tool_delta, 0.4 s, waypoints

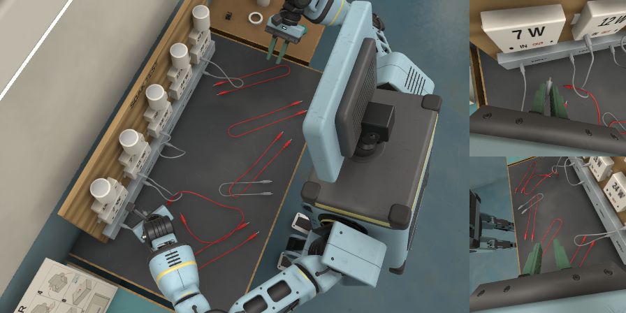R 143 1163 800, -28 78 -56, -89 0 45, 24. L -255 1290 302, -33 86 39, 76 0 65, 11. Base. Camera 1446, 1 93 36, 100 -1 0

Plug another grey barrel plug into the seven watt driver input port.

R500500500 L525442510524500458489 B500500500
